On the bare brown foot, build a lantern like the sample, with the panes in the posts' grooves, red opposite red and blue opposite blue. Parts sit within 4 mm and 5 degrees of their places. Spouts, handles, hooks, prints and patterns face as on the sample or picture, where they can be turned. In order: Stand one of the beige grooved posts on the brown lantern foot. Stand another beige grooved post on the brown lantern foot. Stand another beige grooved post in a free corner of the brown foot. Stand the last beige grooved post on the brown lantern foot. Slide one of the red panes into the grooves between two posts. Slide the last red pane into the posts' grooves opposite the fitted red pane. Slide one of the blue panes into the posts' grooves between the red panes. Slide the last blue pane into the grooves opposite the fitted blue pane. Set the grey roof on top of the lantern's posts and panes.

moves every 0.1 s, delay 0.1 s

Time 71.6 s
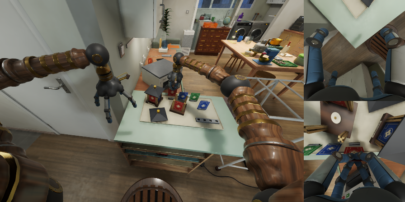C545 R548643439500600502441499581002t500489677i510499678m499511678r489501677e596571344 L447608350500600500600500496195t500610679i610500679m500390679r390500679e352549309

R519453492501509500500e513477495
R528460487500509500500e522481489
R533468477500508500500e532485485
R530473468500508501500e538488481
R521478462501508501500e537491480
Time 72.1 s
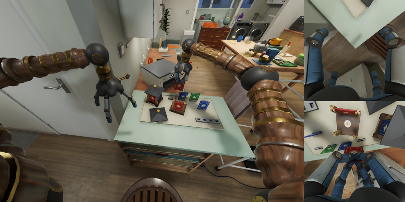C545 R561621431501600504456497590002t500489677i510499678m499511678r489501677e609557338 L447608350500600500600500496195t500610679i610500679m500390679r390500679e352548309

R510484462500507500500e529492481
R503496473500504500500e516499490
R500506485499502500500e507503495
R500512494e500508501
R500511498e498507502
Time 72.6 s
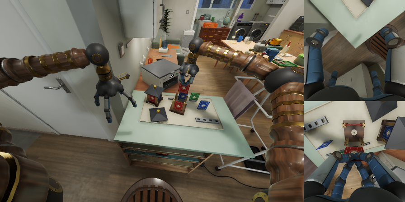C545 R565618417501600505464496593002t500489677i510499678m499511678r489501677e625553329 L447608351500600500600500496195t500610679i610500679m500390679r390500679e352548309

Re496505504
R500501498
hold
Ri463502470m502463470r535498472
hold
hold
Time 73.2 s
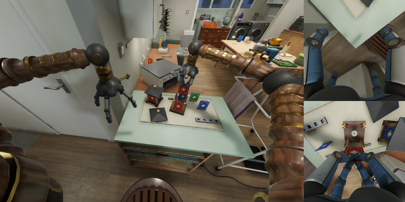C545 R565621417501600504464497593002t500489677i510499678m499511678r489501677e625556329 L447608351500600500600500496195t500610679i610500679m500390679r390500679e352549309

hold
R500502499500501500500
R499505499
R499507499
R500506499
R500505498
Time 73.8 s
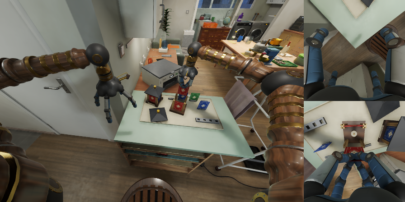C545 R565623417501600504465497594002t500489677i510499678m499511678r489501677e625557329 L447608351500600500600500496195t500610679i610500679m500390679r390500679e352549309

R500504498
hold
hold
hold
R501505499
R501512499
